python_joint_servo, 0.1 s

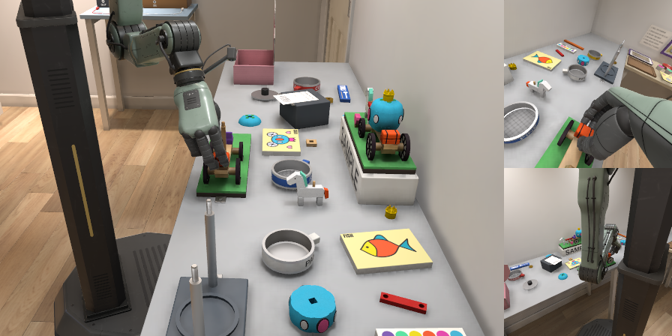R joints 78 -15 124 -4 -79 37, 179 -366 88, 29 7 -95, -33 -93 -17, 21, tips 20 35 149, 30 76 150, 8 74 150, -14 50 71. Torso joints 718. Base. Camera -82 -1221 558, 32 81 -49, 93 -37 0
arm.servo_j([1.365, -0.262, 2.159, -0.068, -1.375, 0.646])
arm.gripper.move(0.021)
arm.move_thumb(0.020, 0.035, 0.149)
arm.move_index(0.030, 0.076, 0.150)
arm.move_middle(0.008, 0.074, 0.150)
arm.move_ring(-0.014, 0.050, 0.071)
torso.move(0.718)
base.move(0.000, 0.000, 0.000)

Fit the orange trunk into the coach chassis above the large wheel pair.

arm.servo_j([1.363, -0.266, 2.148, -0.070, -1.361, 0.651])
arm.gripper.move(0.006)
arm.move_thumb(0.019, 0.040, 0.148)
arm.move_index(0.030, 0.073, 0.150)
arm.move_middle(0.008, 0.071, 0.149)
arm.move_ring(-0.013, 0.050, 0.071)
base.move(0.000, 0.000, -0.001)
